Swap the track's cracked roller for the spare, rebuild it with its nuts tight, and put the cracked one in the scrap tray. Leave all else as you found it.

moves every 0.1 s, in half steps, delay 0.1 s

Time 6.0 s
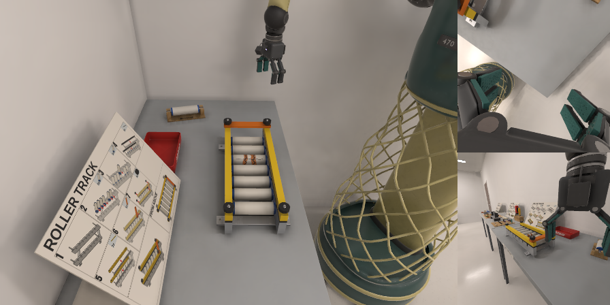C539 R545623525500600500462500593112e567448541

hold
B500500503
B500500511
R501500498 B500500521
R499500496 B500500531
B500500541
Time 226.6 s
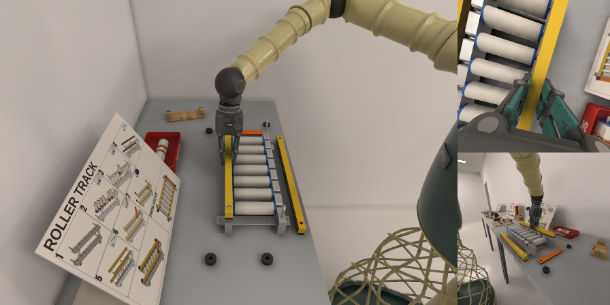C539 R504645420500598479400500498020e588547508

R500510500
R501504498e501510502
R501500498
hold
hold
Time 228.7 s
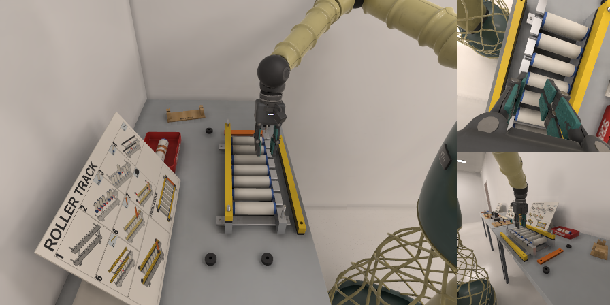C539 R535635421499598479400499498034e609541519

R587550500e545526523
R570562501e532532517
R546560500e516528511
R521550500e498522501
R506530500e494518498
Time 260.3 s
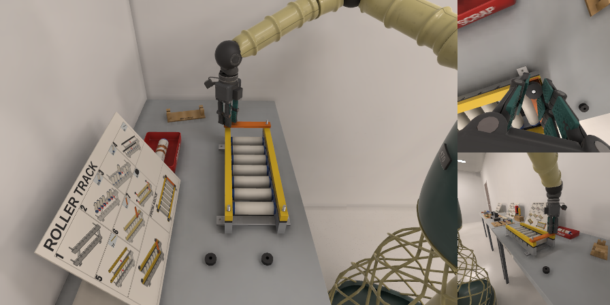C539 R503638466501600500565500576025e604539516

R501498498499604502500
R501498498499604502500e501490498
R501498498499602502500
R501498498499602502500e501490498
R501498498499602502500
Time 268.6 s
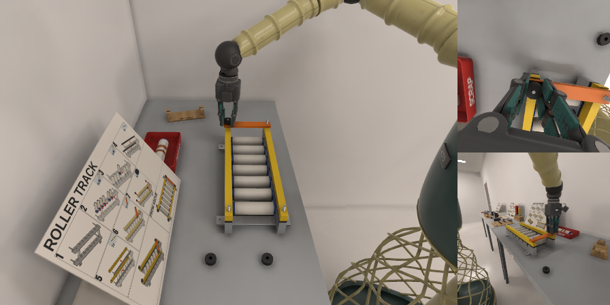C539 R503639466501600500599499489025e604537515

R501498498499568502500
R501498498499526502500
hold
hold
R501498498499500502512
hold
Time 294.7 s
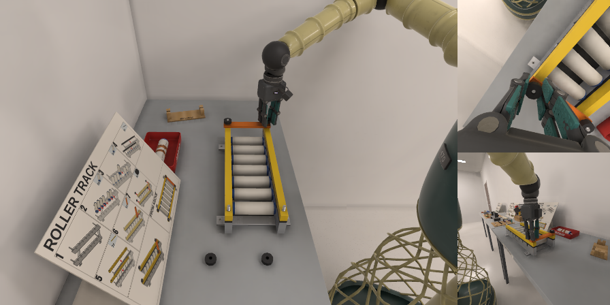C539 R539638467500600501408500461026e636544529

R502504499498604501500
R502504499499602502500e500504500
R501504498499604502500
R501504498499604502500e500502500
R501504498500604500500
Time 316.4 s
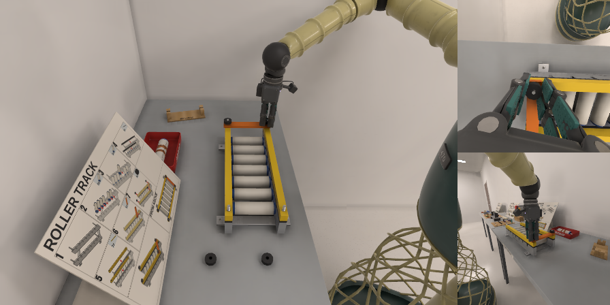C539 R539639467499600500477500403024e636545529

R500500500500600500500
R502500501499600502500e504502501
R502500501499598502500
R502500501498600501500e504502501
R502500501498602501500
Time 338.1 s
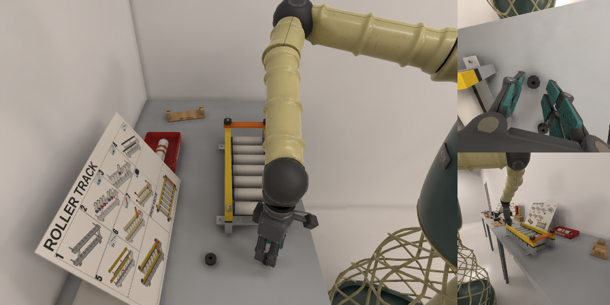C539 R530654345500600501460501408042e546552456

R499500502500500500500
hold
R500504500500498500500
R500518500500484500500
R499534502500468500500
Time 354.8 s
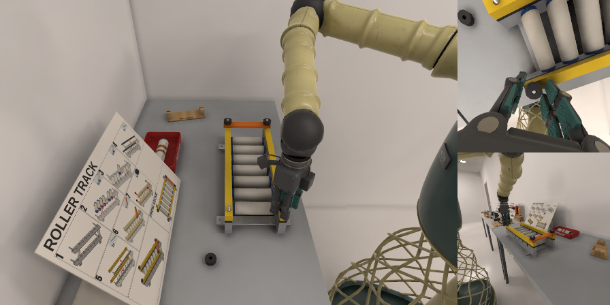C539 R541641369500600500552500586037e563552484

R500500500502398501500e497490495
R501502498500396500500e500492500
R500500500500396500500e501492498
R500498500502396501500e499492498
R500498500502396501500e499492498
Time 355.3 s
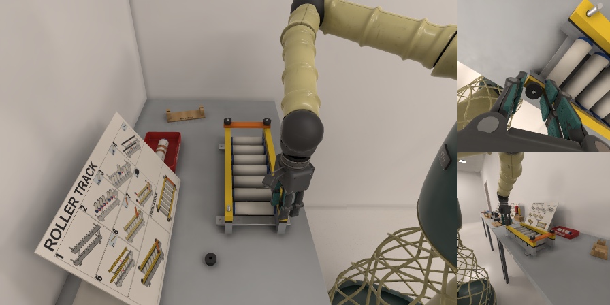C539 R541641369500600500467500594037e563550483

R501500498502396501500e499494498
R501500498500398500500e499492496
R500500500500398500500e499492496
R500498500502396501500e499494498
R500500500502396501500e500494500
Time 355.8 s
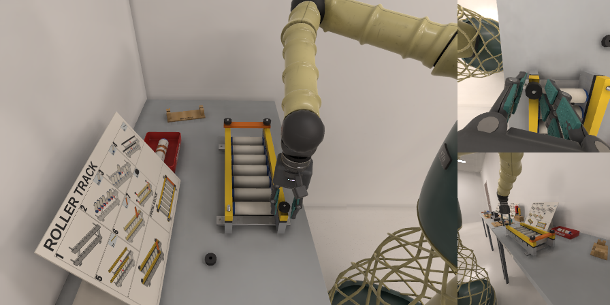C539 R541641369500600500401500515037e562548482

R500500500500396500500e502494501
R500500500500396500500e501494498
R500500500502396501500e500494500
R500500500502398501500e499494496
R501498498500398500500e501494498
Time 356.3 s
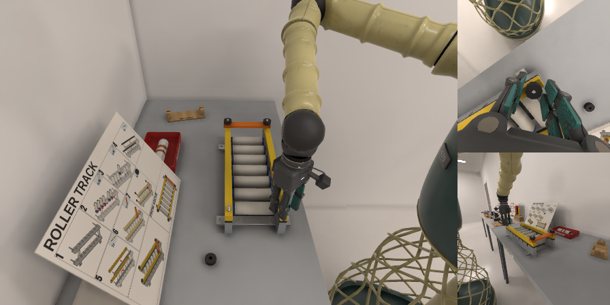C539 R541641369499600500426500433037e562547482

R501498498500400500500e501494502
R500500500502402501500e500496500
R500500500502402501500e500496500
R500500500500402500500e502494501
R500500500500402500500e501494498
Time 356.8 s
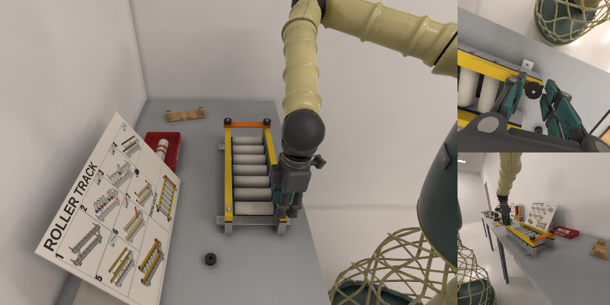C539 R541641369499600500520500402037e562545482

R500500500502400501500e500494500
R500498500502400501500e500496500
R501500498500414500500
R501500498500452500500
R500500500e500504500
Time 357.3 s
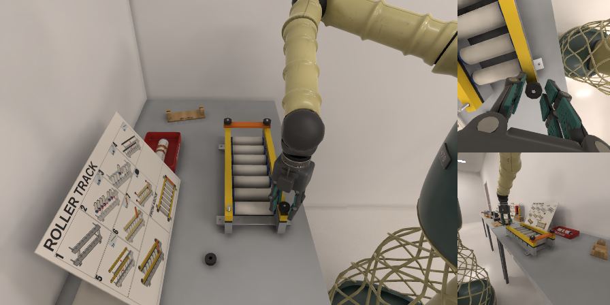C539 R541641369500600499587500451037e562543482

hold
R500500500500500500463
hold
hold
hold
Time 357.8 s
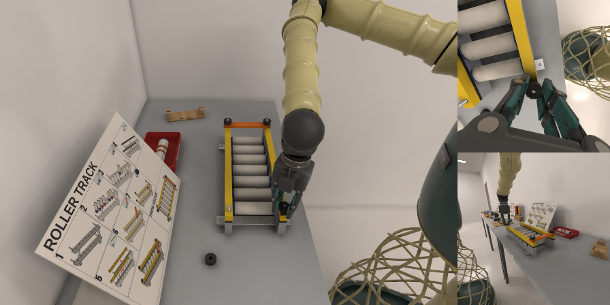C539 R541641369500600499588500453025e562544482

hold
hold
R500500500500542500500e500502500
R500500500500584500500e499504498
R500500500498598499500e501504502
R500500500498598499500e501504502
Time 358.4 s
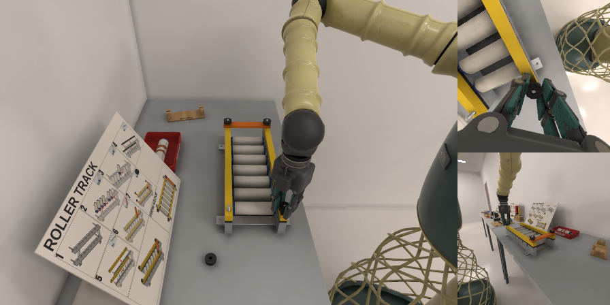C539 R541641369499600500570500428024e562544482

R500500500498598499500e500506500
R500500500498598499500e500508500
R500500500498598499500e501508502
R500500500498600499500e501508502
R501500498498600501500e502508507
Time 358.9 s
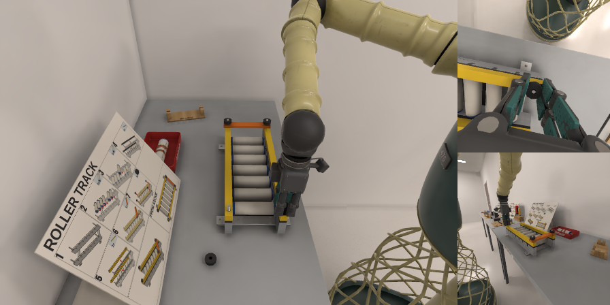C539 R541641369500600501494501400024e562545482

R501500498498602501500e502508507
R500500500498602501500e503508505
R500500500498604501500e503508505
R500500500498604501500e503508505
R500500500498604501500e503508505
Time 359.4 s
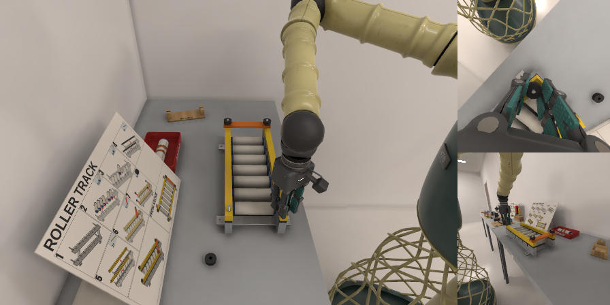C539 R541641369500600501410501457024e562547482

R500500500498604501500e504508507
R500500500498604501500e503508503
R500500500499604502500e501508502
R500500500499602502500e501508502
R500500500499602502500e501508502
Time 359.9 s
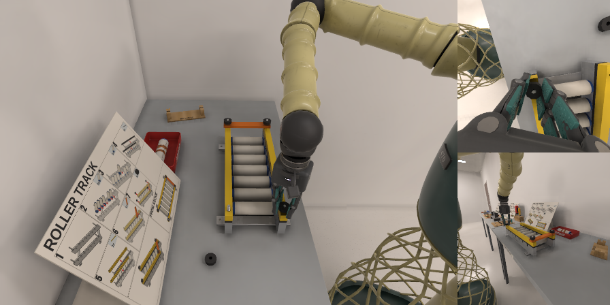C539 R541641369501600501414501551024e562549482

R500500500499604502500e501508502
R500500500499604502500e501508502
R500500500499604502500e503506505
R500500500499604502500e503506505
R500500500499604502500e503508505
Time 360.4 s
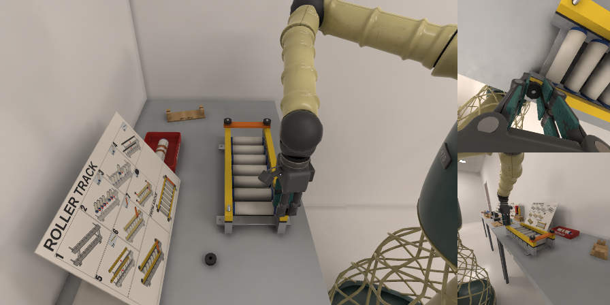C539 R541641369501600500495500600024e563551483

R500500500499604502500e503508505
R500500500499604502500e503508505
R500500500499604502500e501508502
R500500500499602502500e501508502
R500500500499576502500
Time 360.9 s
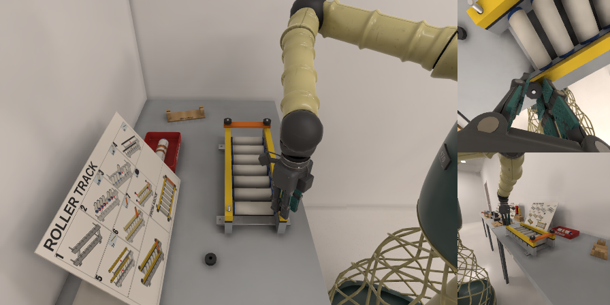C539 R541641369501600500580499560024e563553484

R500500500499534502500
hold
hold
R500500500499500502513
hold
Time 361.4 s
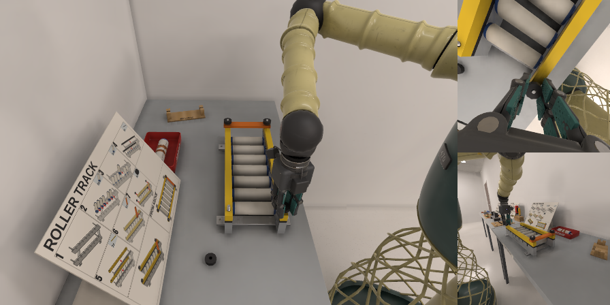C539 R541641369501600500596499529024e563554484

hold
hold
R501500498500490500500
R501500498500452500500e500502500
R500500500500414500500e500498500
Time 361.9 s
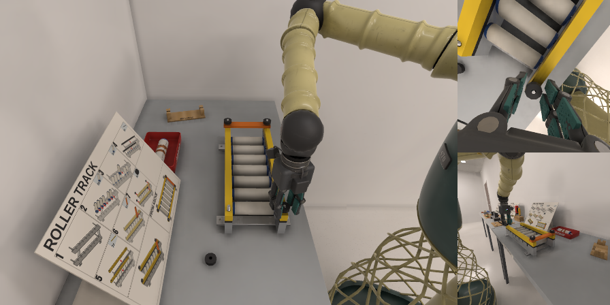C539 R541641369500600500595500532037e563553484

R500500500502400501500e497492495
R500498500502398501500e497490495
R501500498500396500500e499492496
R500498500500396500500e499490496
R502500501502396501500e499492498
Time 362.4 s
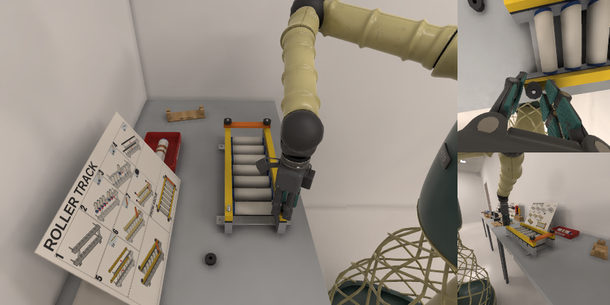C539 R541641369500600500534500594037e563552484

R500498500502398501500e497492495
R500500500502396501500e499494498
R500500500502396501500e499492498
R501500498500396500500e499492496
R501500498501396498500e499492498
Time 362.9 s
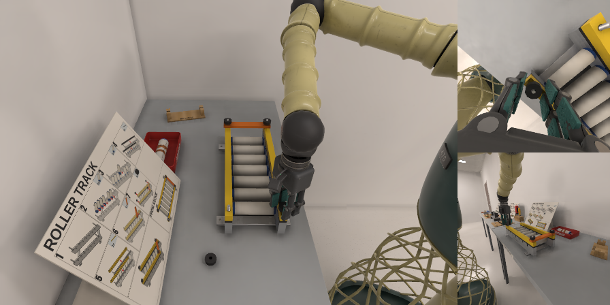C539 R541641369500600501441499580037e562550483

R500500500502398501500e500494500
R498498499502398501500e499492498
R500500500500396500500e501492498
R500500500500396500500e501492498
R500500500502396501500e500494500
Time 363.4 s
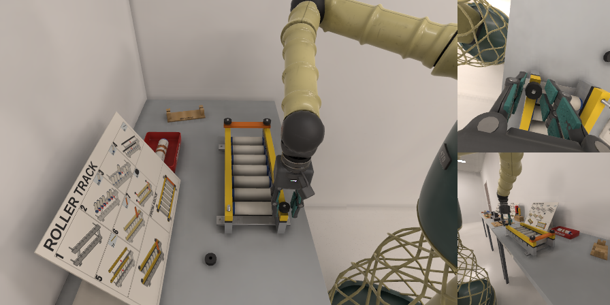C539 R541641369500600500400500495037e562548482

R500500500502396501500e500494500
R500500500500396500500e501494498
R500498500500398500500e502494501
R501500498500400500500e501496502
R501500498502400501500e499496498
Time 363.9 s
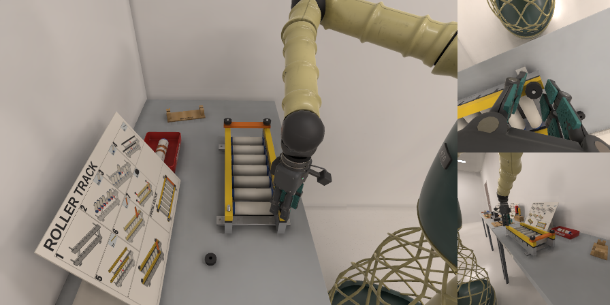C539 R541641369499600500448500414037e562546482

R500498500502402501500e500494500
R500500500500402500500e502492501
R500500500500402500500e501494498
R500500500502402501500e500494500
R501498498502402501500e499498498
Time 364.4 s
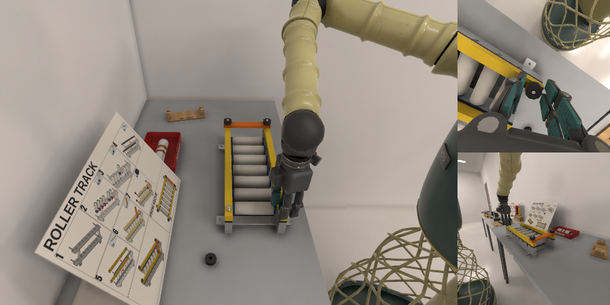C539 R541641369500600499539500408037e562545482

R501500498500402500500
R500500500500432500500e501498502
R500500500500472500500
hold
R500500500500500500463
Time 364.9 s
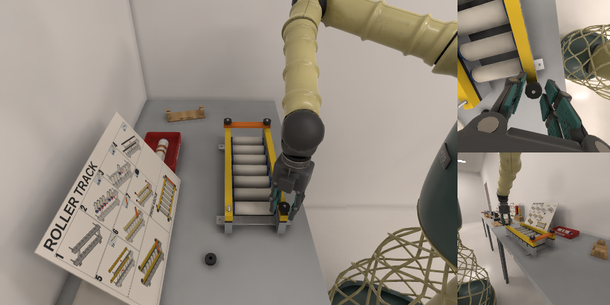C539 R541641369500600499588500453037e562544482

hold
hold
hold
hold
hold
hold
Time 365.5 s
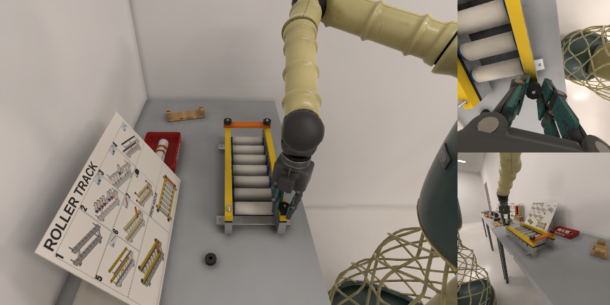C539 R541641369500600499588500453025e562544482

hold
R501500498500542500500e499500498
R501500498500584500500e499502502
R500500500498598499500e501506502
R500500500498598499500e501506502
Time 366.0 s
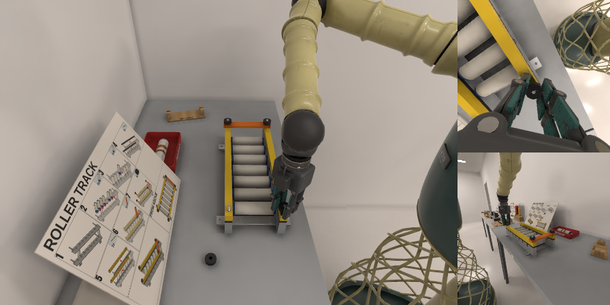C539 R541641369499600500563500422024e562544482

R500500500498598499500e501506502
R500500500498598499500e500506500
R500500500498598499500e502508507
R500500500498598499500e501508502
R500500500498600501500e503508505
